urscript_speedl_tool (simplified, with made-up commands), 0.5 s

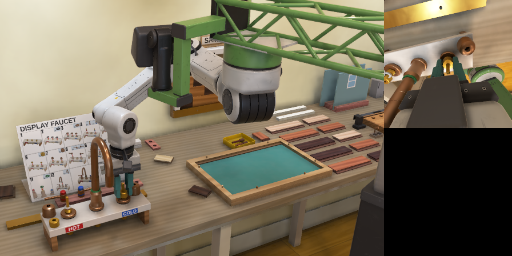R -179 770 1234, 0 100 0, 89 0 47, 26. Base. Camera 1670, 1 41 91, 100 -3 0

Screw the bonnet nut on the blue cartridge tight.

speedl(in_tool([0.000, 0.000, 0.000, 0.01, 0.00, 1.35]), a=5)
rq_move(254)
set_base([0.000, 0.000, 0.000])
